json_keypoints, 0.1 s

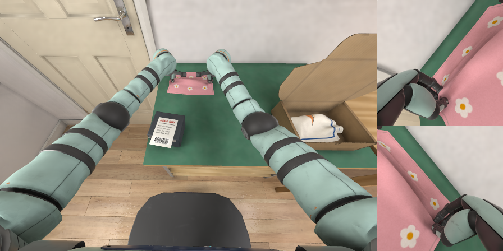R 739 -103 12, 0 -5 -100, 100 -1 0, 0, tips 15 38 100, 18 49 104, 3 45 104. L 741 98 11, 1 5 -100, -100 1 -1, 0, tips 15 -39 100, 19 -49 104, 3 -45 103. Base. Camera 188 1 483, 50 1 -86, 2 -100 0
{"right": {"points": [738.5, -96.9, 131.4, 728.6, -103.2, 11.5, 748.5, -103.4, 11.6], "thumb": [14.7, 37.9, 99.6], "index": [17.7, 49.0, 103.6], "middle": [2.8, 45.5, 103.5]}, "left": {"points": [740.8, 91.3, 131.3, 731.5, 98.0, 11.4, 751.5, 97.8, 11.5], "thumb": [14.8, -39.0, 99.7], "index": [18.8, -48.7, 103.9], "middle": [3.3, -44.9, 103.1]}, "base": [0.0, 0.0, 0.000]}

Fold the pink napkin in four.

{"right": {"points": [737.7, -96.7, 131.4, 727.3, -103.0, 11.6, 747.3, -103.2, 11.5], "thumb": [15.2, 48.4, 96.1], "index": [16.8, 36.6, 99.6], "middle": [4.0, 38.0, 101.5]}, "left": {"points": [740.9, 92.1, 131.2, 730.4, 98.8, 11.4, 750.4, 98.6, 11.3], "thumb": [15.2, -49.5, 95.2], "index": [17.2, -36.2, 98.9], "middle": [3.6, -38.8, 100.2]}, "base": [-0.1, 0.1, 0.000]}
